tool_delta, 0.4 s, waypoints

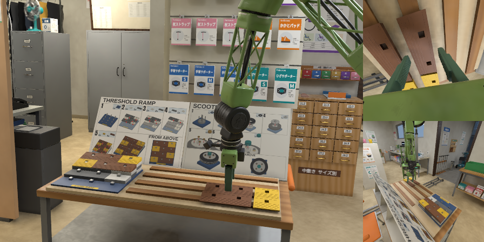R 174 427 1159, 5 98 20, 23 -21 95, 66. Base. Camera 478, 1 19 98, 100 -3 0

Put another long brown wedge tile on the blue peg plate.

R501496522500501499500
